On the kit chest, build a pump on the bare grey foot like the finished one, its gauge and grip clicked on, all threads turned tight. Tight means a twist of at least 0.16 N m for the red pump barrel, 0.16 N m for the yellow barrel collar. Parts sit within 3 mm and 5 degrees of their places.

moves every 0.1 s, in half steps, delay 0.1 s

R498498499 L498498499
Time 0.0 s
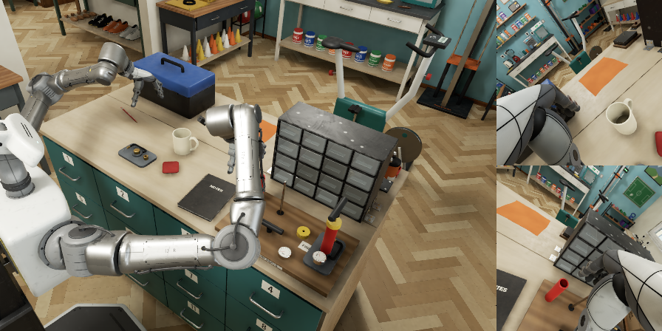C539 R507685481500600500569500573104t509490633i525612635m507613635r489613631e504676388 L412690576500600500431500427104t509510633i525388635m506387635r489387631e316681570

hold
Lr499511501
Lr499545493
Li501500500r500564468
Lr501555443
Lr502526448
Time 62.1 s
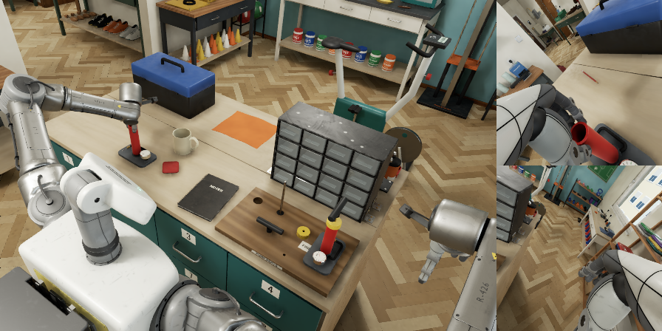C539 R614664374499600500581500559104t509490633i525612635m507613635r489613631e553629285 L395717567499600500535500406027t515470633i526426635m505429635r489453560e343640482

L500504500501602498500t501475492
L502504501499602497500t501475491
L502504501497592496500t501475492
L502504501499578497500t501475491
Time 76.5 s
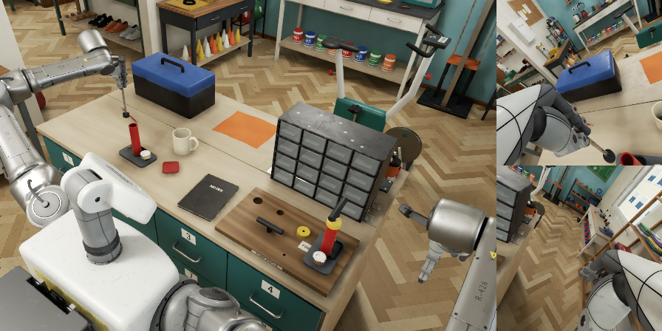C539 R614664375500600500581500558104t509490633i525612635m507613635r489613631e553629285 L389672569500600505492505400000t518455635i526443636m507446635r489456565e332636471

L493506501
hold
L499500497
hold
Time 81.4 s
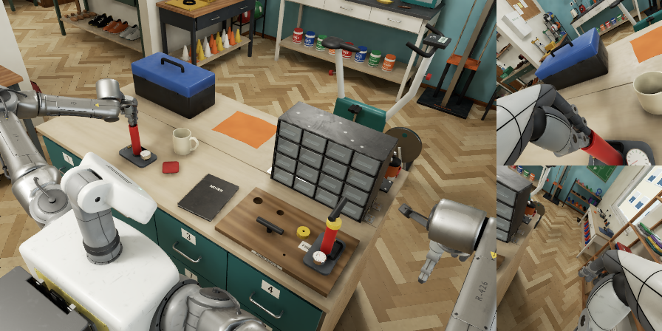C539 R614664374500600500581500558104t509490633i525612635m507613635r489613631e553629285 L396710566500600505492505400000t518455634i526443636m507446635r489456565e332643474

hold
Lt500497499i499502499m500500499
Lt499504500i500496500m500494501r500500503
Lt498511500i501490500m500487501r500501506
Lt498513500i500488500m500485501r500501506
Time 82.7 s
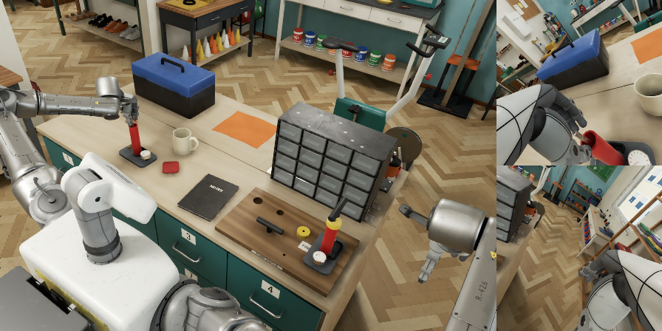C539 R614665375500600500581500558104t509490633i525612635m507613635r489613631e553629285 L396705566500600505492505400029t515471634i526427635m507426635r489457572e332642473

L509412491500504500500t499509500i500492501m500492500
L532414478500508500500t498510500i500490500m500490500
L555440464498512499500t498511500i500489500m500489500
L575476452497512501500t499509500i500491500m500491500
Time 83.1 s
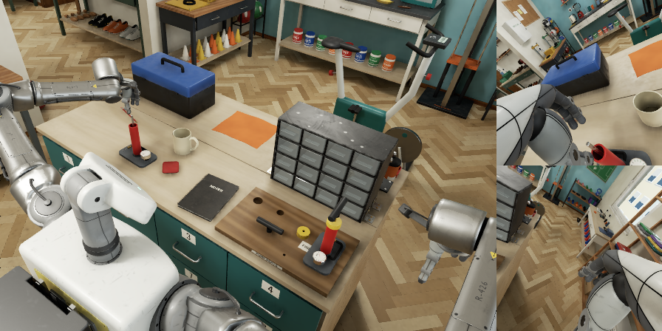C539 R614664374500600500581500558104t509490633i525612635m507613635r489613631e553629285 L403688562501600505486505401051t513482634i526416636m507416635r489457572e332638472

L587502447499510502500i500494500
L591510444500512500500e533488522
L589512443498512499500e536484521
L589512443498510499500e541484524
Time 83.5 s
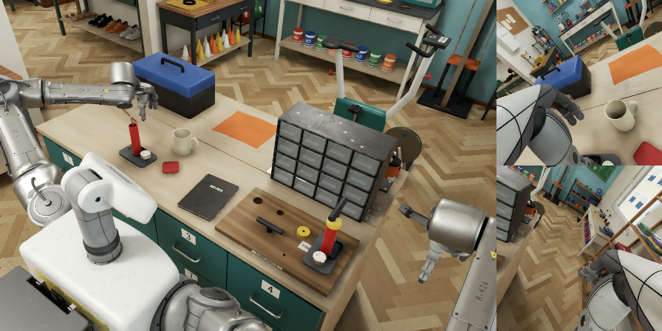C539 R615665375500600500581500558104t509490633i525612635m507613635r489613631e553629285 L422690550501600504478505402062t512488634i526410636m507410635r489457572e339635476

L589510443498510499500e547486527
L589510443498512499500e551486527
L589512443498512499500
L588512445498510499500
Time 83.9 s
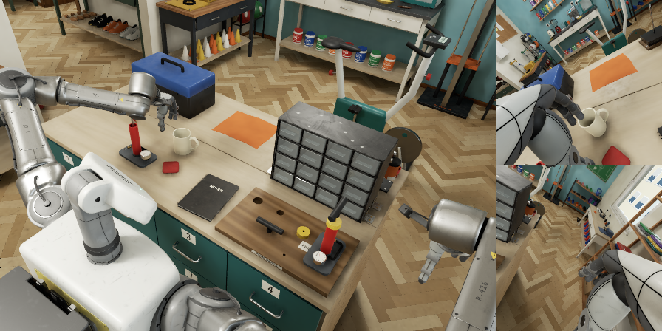C539 R615665375500600500581500558104t509490633i525612635m507613635r489613631e553629285 L442693538501600504470504405062t512488634i526410636m507410635r489457572e349632482

L588514445498510499500
L588516445500510500500e569488528
L586516444500512500500e573486525
L587516442498512499500e576490522
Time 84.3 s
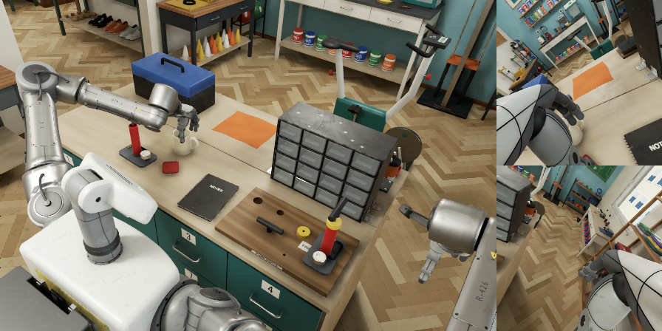C539 R615665375500600500581500558104t509490633i525612635m507613635r489613631e553629284 L462696526501600503463503407062t512488634i526410636m507410635r489457572e364630488

L586518444498510499500e581496523
L585520446498510499500e585500520
L585522446498512499500e586502516
L585524446498512499500e590506514
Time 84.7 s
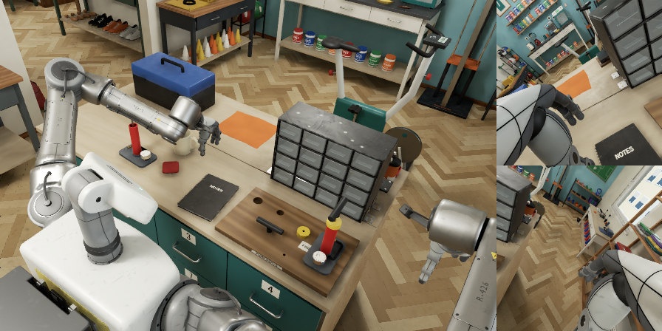C539 R615665374500600500581500558104t509490633i525612635m507613635r489613631e553629284 L482701514500600502456502410062t512488634i526410636m507410635r489457572e382629492

L586524444499510497500e589508511
L585526446501510498500e591512508
L584528447500512500500e593516504
L583528447498512499500e594518498
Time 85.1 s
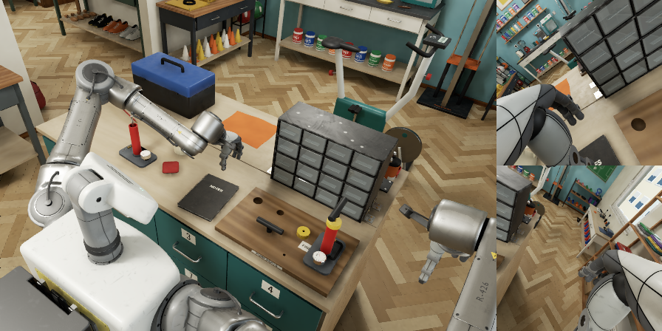C539 R615665374500600500581500558104t509490633i525612635m507613635r489613631e553629284 L502707502500600502448502414062t512488634i526410636m507410635r489457572e403631493

L583530447498510499500e591520494
L583530447499510497500e593526491
L584532445501510498500e592526485
L583532447500510500500
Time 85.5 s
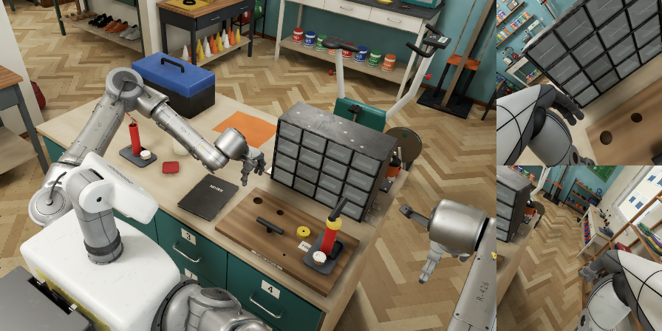C539 R615665374500600500581500558104t509490633i525612635m507613635r489613631e553629284 L521714490500600501442501419062t512488634i526410636m507410635r489457572e423635491

L582532448500512500500
L584532449499512497500e587536473
L584532447499510497500e585536468
L583532447501510498500e583538463
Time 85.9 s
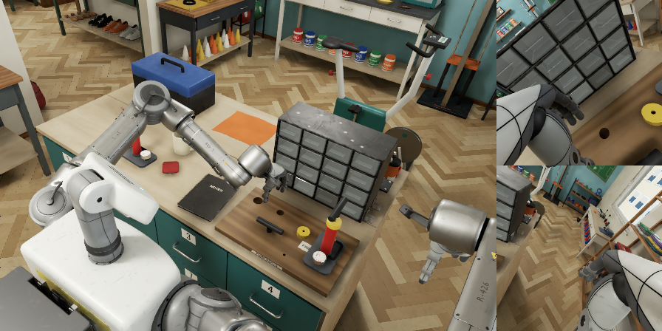C539 R615665374500600500581500558104t509490633i525612635m507613635r489613631e553629284 L540722478500600500435500424062t512488634i526410636m507410635r489457572e442642485

L580532447501510498500e579538458
L575530452499510497500e573538457
L564524461499508497500
L545516472501506498500
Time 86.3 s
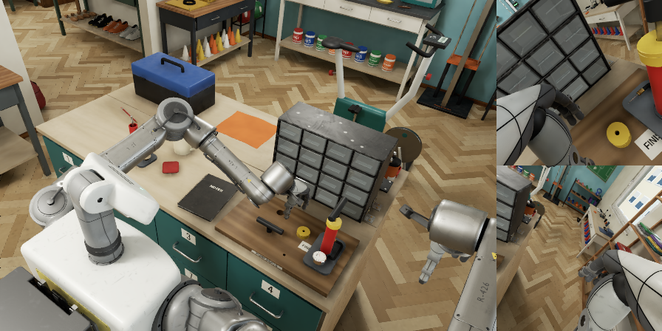C539 R615665374500600500581500558104t509490633i525612635m507613635r489613631e553629284 L557729468500600500430499428062t512488634i526410636m507410635r489457572e457649476

L525508484501504498500
L507502495
hold
hold
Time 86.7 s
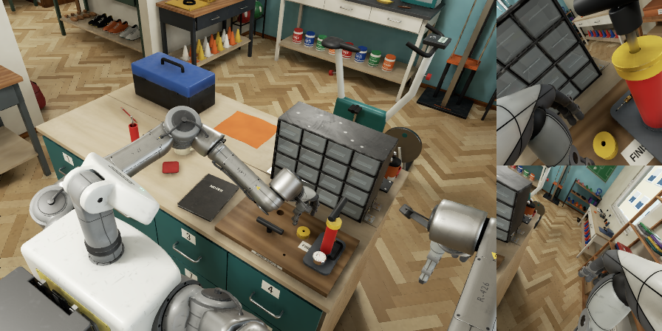C539 R615665374500600500581500558104t509490633i525612635m507613635r489613631e553629284 L561730466500600500429500430062t512488634i526410636m507410635r489457572e460652474

hold
hold
hold
L496498500
hold
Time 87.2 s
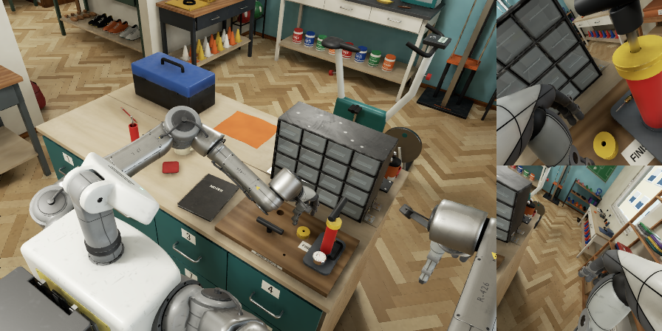C539 R615665374500600500581500558104t509490633i525612635m507613635r489613631e553629284 L561730466500600500429500430062t512488634i526410636m507410635r489457572e460652474

hold
L496496500
hold
L498500499
L501516494
L504532488
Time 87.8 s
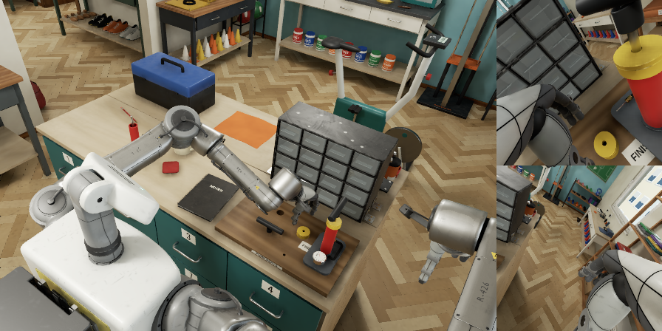C539 R615665374500600500581500558104t509490633i525612635m507613635r489613631e553629284 L561731466500600500429500430062t512488634i526410636m507410635r489457572e460653474

L506548485
L507554488t501497500i500501500m500502500e524540485
L503550490i500504500m500504500e517536489
L499538497t501491499i500503499m500504499r500500499e510530494
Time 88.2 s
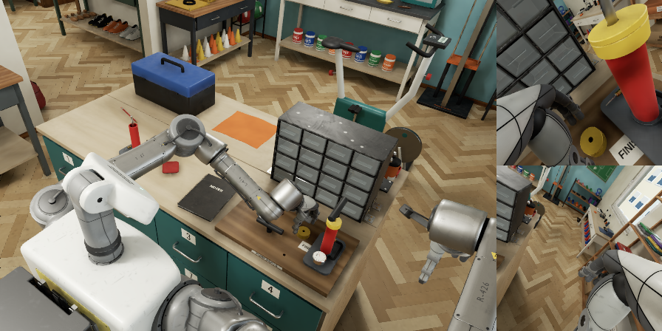C539 R615665374500600500581500558104t509490633i525612635m507613635r489613631e553629284 L563742463500600500429500430060t512487634i526410636m507411635r489457572e464660472

L496520500t500499500i500501500m500501500r500500499
L496504500t500499500i500501500m500501500r500499500
Lt500503500r500500501
Lt500499500m500502500
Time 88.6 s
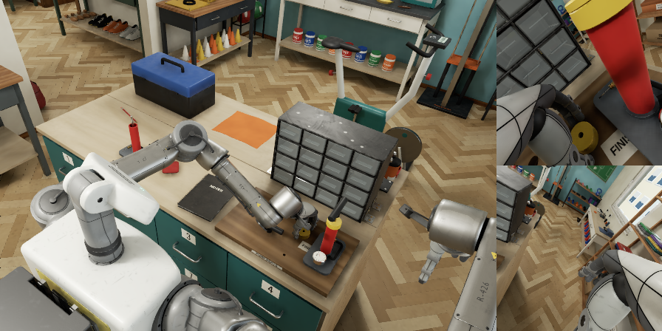C539 R615665374500600500581500558104t509490633i525612635m507613635r489613631e553629284 L563746463500600500429500430054t513484634i526413636m507414635r489456571e464662472

Lt501496500i500504500m500505500
Li500505500m500505500
Lt501496500i500505500m500505500
Lt501496500i500505500m500505500
Li500506500m500505500
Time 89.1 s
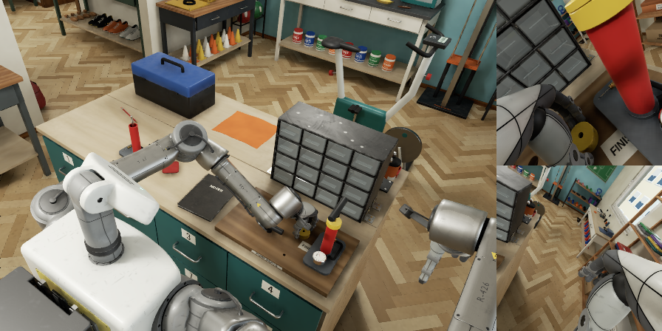C539 R615665374500600500581500558104t509490633i525612635m507613635r489613631e553629284 L563746463500600500429500430044t514480634i526418636m507420635r489457572e464662472

Lt501496500i500506500m500505500
Lt500501500i500506500m500499500
Lt501489498i499505499m500504499r500500498
Lt502477495i499509498m500509497r500500497
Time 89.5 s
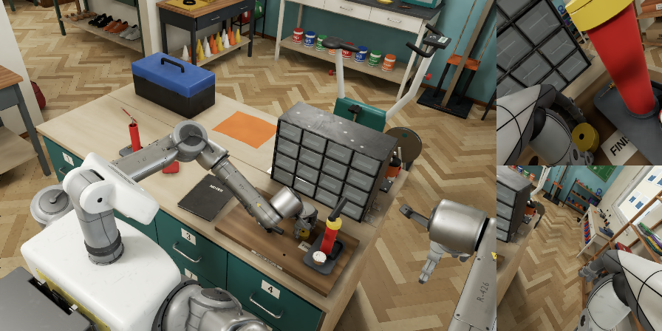C539 R615665374500600500581500558104t509490633i525612635m507613635r489613631e553629284 L563746463500600500429500430041t514480634i526423636m507422635r489457572e464662472

Lt503467491i498513496m499514495r500500497
Lt503470491i498514496r500500497
Lt503470491i498517496m499516495r500500497
Lt503470491i498517496r500500497
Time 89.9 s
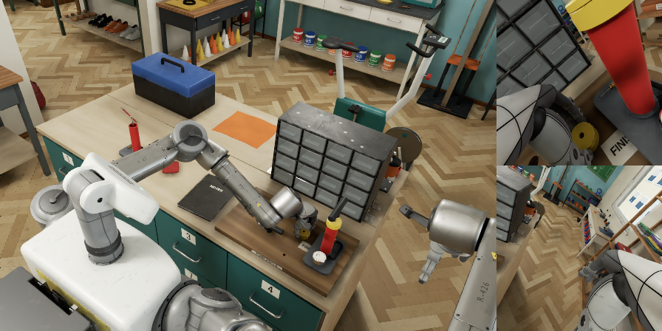C539 R615665374500600500581500558104t509490633i525612635m507613635r489613631e553629284 L563746463500600500429500430037t514476634i525422636m506424635r489457568e464662472

Lt502471491m500515495r500500497
L496496500t502470491r500499497
L495482502t502470491r500499497
L490462506t502470491r500499497
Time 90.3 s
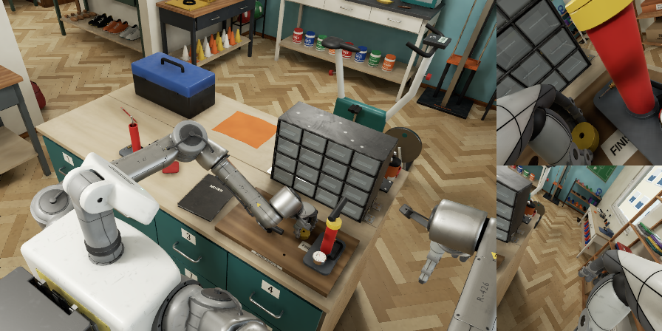C539 R615665374500600500581500558104t509490633i525612635m507613635r489613631e553629284 L562745463500600500429500430036t514476634i526423636m506424635r489456564e464661472

L475438518t502470491r500499497
L457422529500498500500t502470491e463440523
L442424537500486500500t502470491r500499499
L431434540500474500500t502470491r500498499
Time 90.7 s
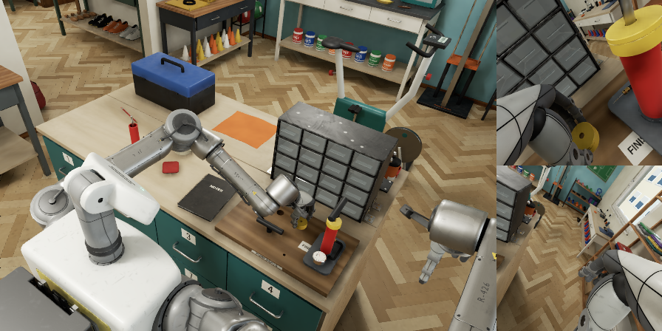C539 R615665374500600500581500558104t509490633i525612635m507613635r489613631e553629284 L556732468501600500430501428036t514476634i526423636m506424635r489455561e455650477

L419448545499466502500t502470491
L413458549499462502500t502470491e449458523
L408464551499460502500t502470491e449460520
L406464550499460502500t502470491e448462518
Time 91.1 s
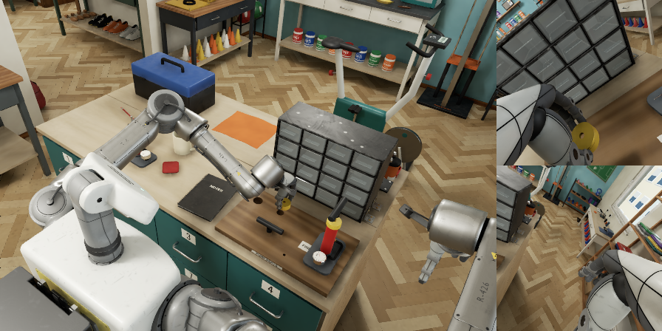C539 R615665374500600500581500558104t509490633i525612635m507613635r489613631e553629284 L539721478501600500451501413036t514476634i526423636m506424635r489453560e443640483

L405466551501462503500t502470491
L405466551501462503500t502470491
L405468551499460502500t502470491
L405468551499460502500t502470491e445470509
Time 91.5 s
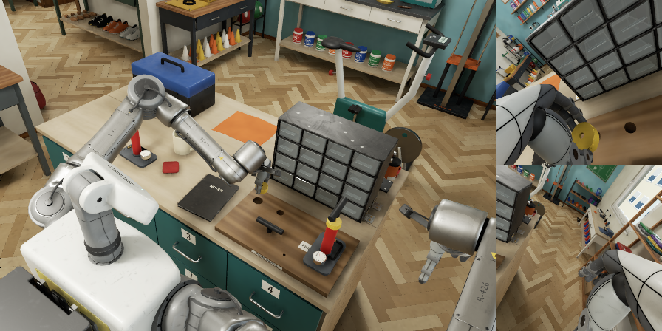C539 R615665374500600500581500558104t509490633i525612635m507613635r489613631e553629284 L519714489501600500478500403036t514476634i526423636m506424635r489453560e428634488

L405470551501460503500t502470491e444470507
L405472551501460503500t501470491e444478507
L405474551499462502500t501470491e442482508
L404476553499462502500t501470491e443484506
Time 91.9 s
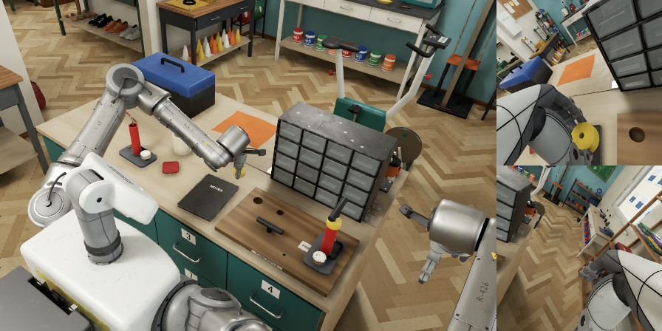C539 R615665374500600500581500558104t509490633i525612635m507613635r489613631e553629284 L499708500501600500507500400036t514476634i526423636m506424635r489453560e414628490

L404478553501460503500t501470491
L404480553501460503500t501470491
L402480552499460502500t501470491
L401482554499460502500t501470491e443494501
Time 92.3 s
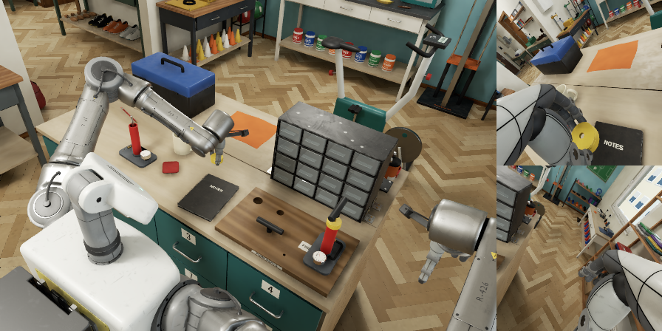C539 R615665374500600500581500558104t509490633i525612635m507613635r489613631e553629284 L479703512501600500535500407036t514476634i526423636m506424635r489453560e400626491

L401486554501460503500t501470491e446494499
L402486552501460503500t501470491e449498498
L402488552502460501500t501470491e449502498
L401488554502462501500t501470491e449504498
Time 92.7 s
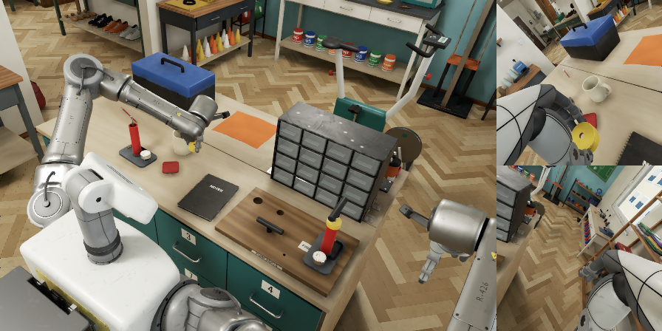C539 R615665374500600500581500558104t509490633i525612635m507613635r489613631e553629284 L458700523501600500561500421036t514476634i526423636m506424635r489453560e387625490

L400488556499462502500t501470491e454506498
L401488554499460502500t501470491
L404488553502460501500t501470491
L404488553502462501500t501470491
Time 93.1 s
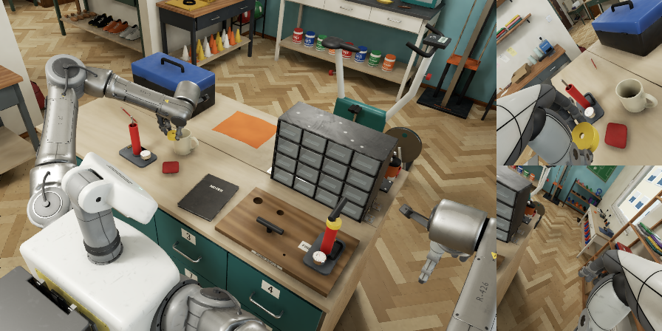C539 R615665375500600500581500558104t509490633i525612635m507613635r489613631e553629284 L437698535500600500582499442036t514476634i526423636m506424635r489453560e375627489

L402490552499462502500t500470491
L402490552499462502500t500470491e475506496
L404488553502462501500t500470491
L405488551502462501500t500470491
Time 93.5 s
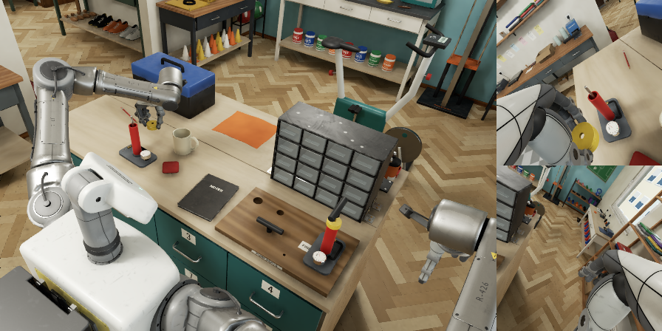C539 R615665375500600500581500558104t509490633i525612635m507613635r489613631e553629284 L417696547500600499595499468036t514476634i526423636m506424635r489453560e368628488

L406490550502462501500t500470491
L414490547502466501500t500470490
L434492535501474503500t500470490
L457494522502484501500t500470491e509502505
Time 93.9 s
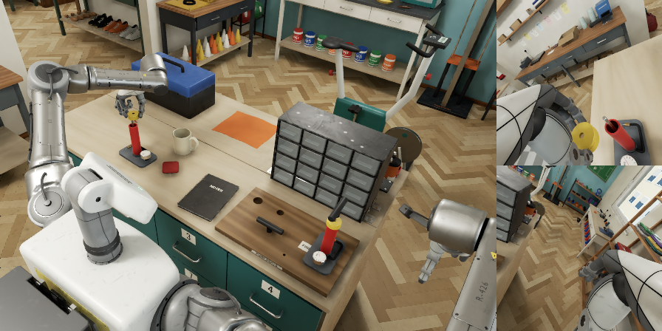C539 R614665375500600500581500558104t509490633i525612635m507613635r489613631e553629284 L397694558501600499600499495036t514476634i526423636m506424635r489453560e366632489

L479496509502492501500t500470491
L493496501t500470491
Lt500470491
Lt500470491
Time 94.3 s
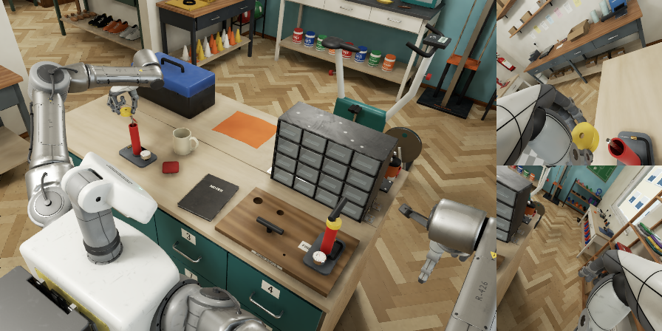C539 R615665375500600500581500558104t509490633i525612635m507613635r489613631e553629284 L393693560500600500600500500036t514476634i526423636m506424635r489453560e366631489

Lt500470491
Lt500470491
Lt500470491
L501498498t499470491
Lt499470491
Lt499470491
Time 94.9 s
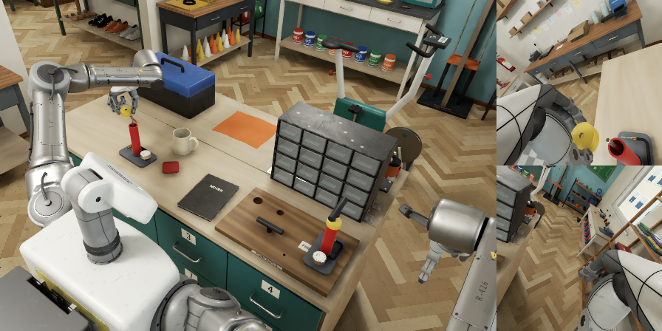C539 R615665375500600500581500558104t509490633i525612635m507613635r489613631e553629284 L394693560500600500600500500036t514476634i526423636m506424635r489453560e366631489

Lt499470491
Lt499470491
L499506506t499470491
L502514517t499470491
L505520525t499470491
L507524529t499470491
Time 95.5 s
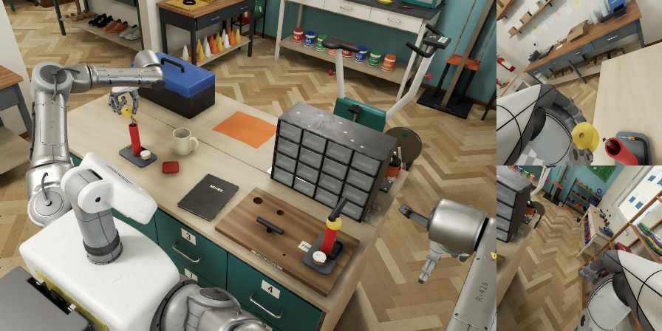C539 R614665374500600500581500558104t509490633i525612635m507613635r489613631e553629284 L394695563500600500600500500036t514476634i526423636m506424635r489453560e369633491

L505524521t499470491
L501524507t499470491
L496524498t499470491
L497526496t499470491
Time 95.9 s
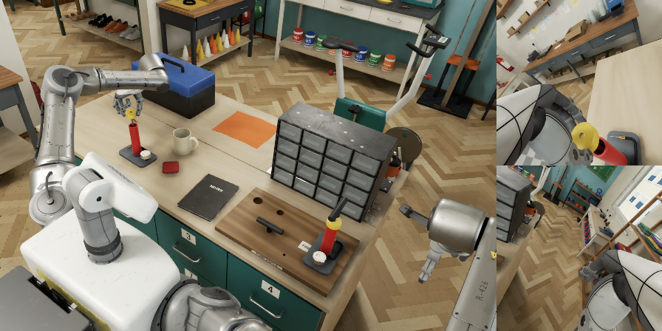C539 R615665375500600500581500558104t509490633i525612635m507613635r489613631e553629284 L396701567500600500600500500036t514476634i526423636m506424635r489453560e372636493

L498530499t499470491
L498534499t499470491
L498532499t499470491
L498524499t498470491
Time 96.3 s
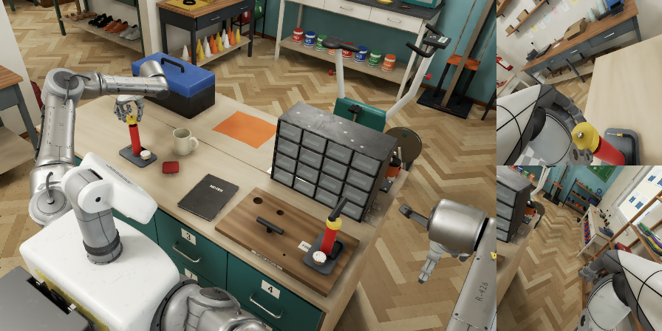C539 R615665375500600500581500558104t509490633i525612635m507613635r489613631e553629284 L396708567500600500600500500036t514476634i526423636m506424635r489453560e372639494

L498520499t498470491
L498518499t498470491
L500514500500512500500t498470491
L500506500500534500500t498470491e480492491
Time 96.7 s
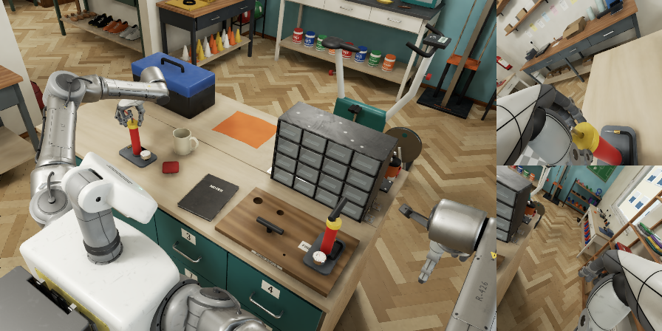C539 R614665375500600500581500558104t509490633i525612635m507613635r489613631e553629284 L396712567500600500600500500036t514476634i526423636m506424635r489453560e372641495

L497504501501562498500t498470491
L496504503501590498500t498470491
L497504501501606498500t498470491e407498462
L499504502501610498500t498470491
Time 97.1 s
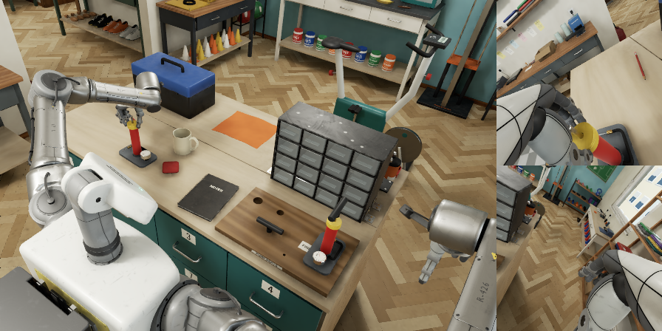C539 R615665374500600500581500559104t509490633i525612635m507613635r489613631e553629285 L395713567499600500586501449036t514476634i525423636m506424635r489453560e356639488

L499504502499612497500t498470491
L500504500499612497500t498470491m501514496e417512451
L500504500501610498500t498470491
L503504499501608498500t498470491
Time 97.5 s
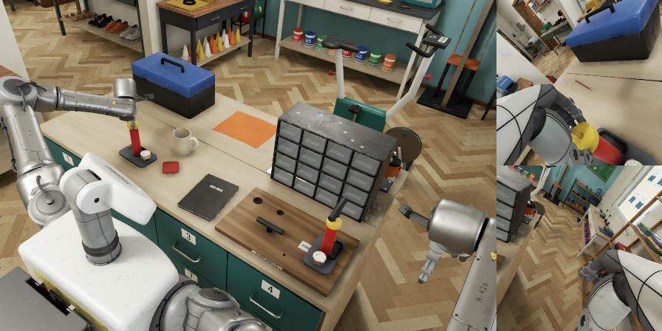C539 R614664374500600500581500559104t509490633i525612635m507613635r489613631e553629285 L395713567500600499530499405037t514477634i525423636m506424635r489453560e341640481

L501504498501600498500t498470491
L501504498501588498500t498470491
L501504498499578497500t498470491
L500504500498574499500t498470491
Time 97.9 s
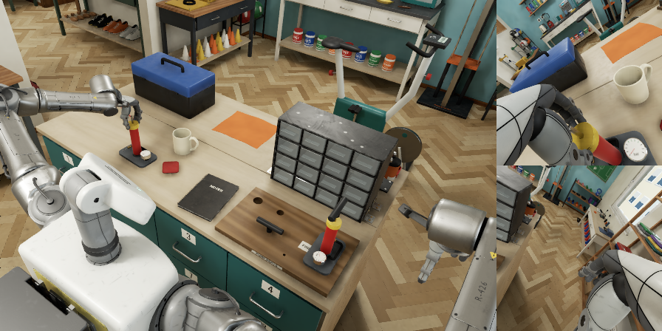C539 R614664375500600500581500558104t509490633i525612635m507613635r489613631e553630285 L395713567499600500451500413037t514476634i525423636m508424635r489453560e334642475

L501504498500576500500t498470491
L501504498500578500500t498470491e522534532
L501504498498588499500t498470491
L501504498496600498500t498469491
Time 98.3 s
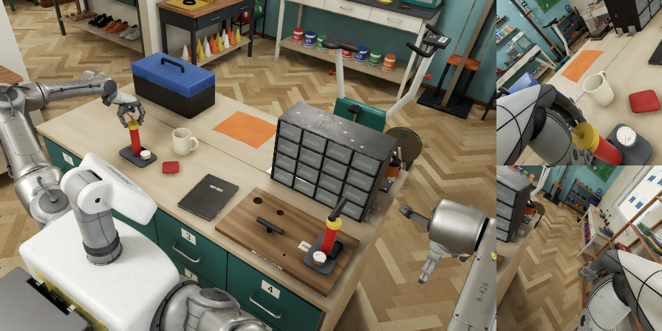C539 R615665374500600500581500558104t509490633i525612635m507613635r489613631e553629285 L396713568499600501412499453037t514477634i526423636m508424635r489453560e339648481

L502504496498594499500t498470491
L502504496498574499500t498470491
L500504496498548499500t498470491
Lt498470491
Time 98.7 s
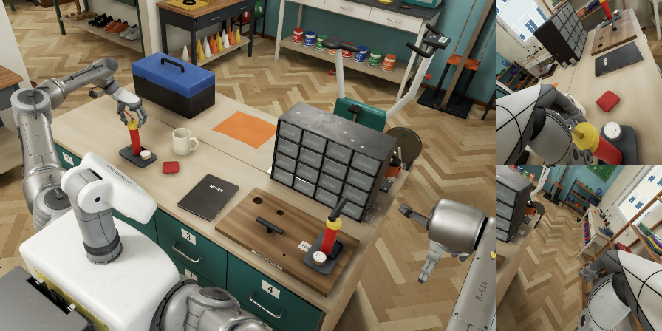C539 R615665375500600500581500558104t509490633i525612635m507613635r489613631e553629285 L396713568500600500401500513037t514477634i526424636m508425635r489453560e352654491

Lt498469491
Lt498469491
Lt498471491i498515496m499512495
Lt498486497i499507498m499506498
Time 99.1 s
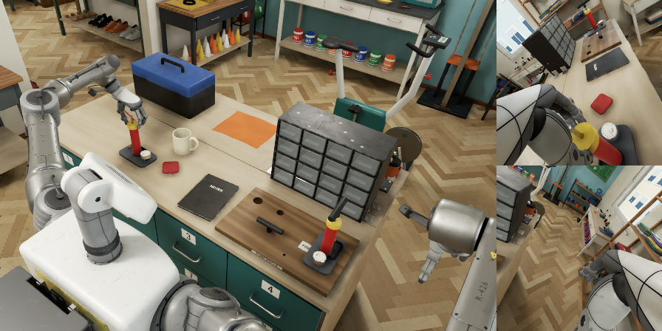C539 R614665375500600500581500558104t509490633i525612635m507613635r489613631e553629284 L396713567500600500402500517037t514477634i526424635m507425635r489453560e353655492

Lt500501500i500500501m500500501
Li500499500m500499500
Li500499500m501499500
Lt500499500i500499500m500499500
Lt500501500i500498500m500499500
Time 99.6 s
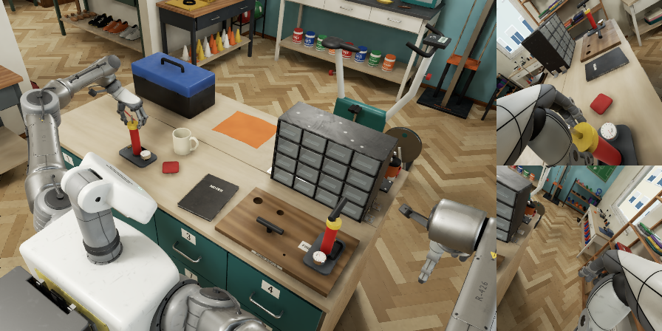C539 R614665375500600500581500558104t509490633i525612635m507613635r489613631e553629284 L396714567500600500402500517041t514480634i526422636m508423635r489453560e353655492

Lt499504500i500495500m500495500r500501501
Lt500503500i500496500m500494500r500502505
Lt500501500i500498500m499496500r500503507
Lt500499500m499499500r500503507
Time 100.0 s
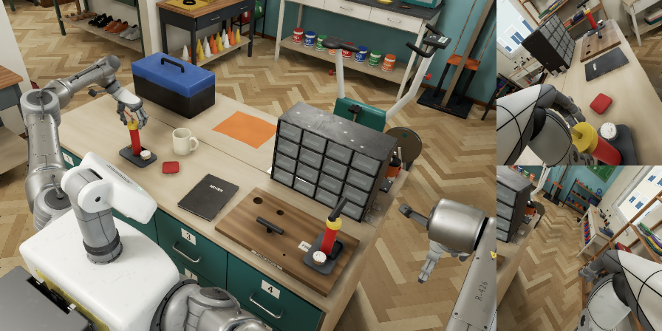C539 R614664375500600500581500558104t509490633i525612635m507613635r489613631e553629284 L396714567500600500402500517049t513482634i526418636m508417635r489455564e353655492

L498498499500488500500t500501500i500497500m499498500r500501506
L498498499500466500500r500500504
L497496496500438500500r500500503
L497496496502412501500e427462445
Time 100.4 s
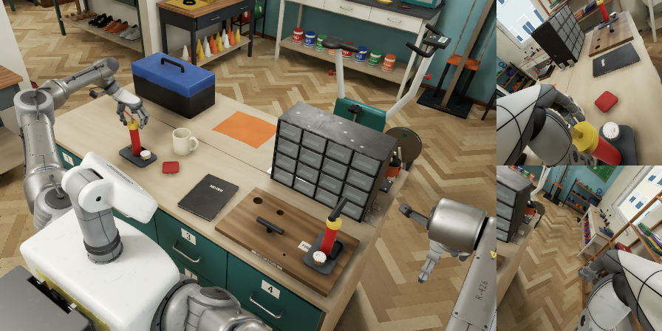C539 R614665375500600500581500558104t509490633i525612635m507613635r489613631e553629284 L396714568499600499400499492051t513483634i526415636m507415636r489456570e345652487

L497496496502404501500
L497496496501412498500e455468456
L501498498503420499500
L501498498503422499500
